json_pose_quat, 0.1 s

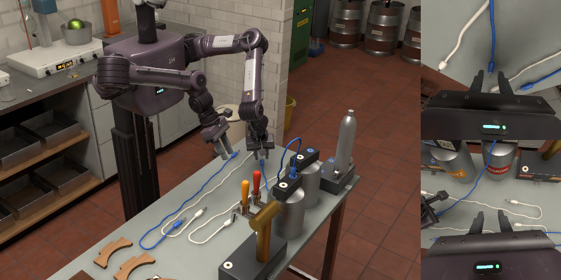R 498 -86 213, 47 9 -88, 19 -98 1, 32. L 475 185 49, -11 35 -93, -81 -57 -12, 32. Base. Camera 1248 -1088 1041, -54 66 -52, 78 63 -2
{"right": {"position": [0.498, -0.086, 0.213], "rotation": [0.021, -0.965, -0.093, -0.245], "gripper": 0.032}, "left": {"position": [0.475, 0.185, 0.049], "rotation": [0.136, -0.877, 0.443, 0.130], "gripper": 0.032}, "base": [0.000, 0.000, 0.000]}

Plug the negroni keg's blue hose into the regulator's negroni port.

{"left": {"position": [0.474, 0.190, 0.029], "rotation": [0.136, -0.875, 0.446, 0.131]}}
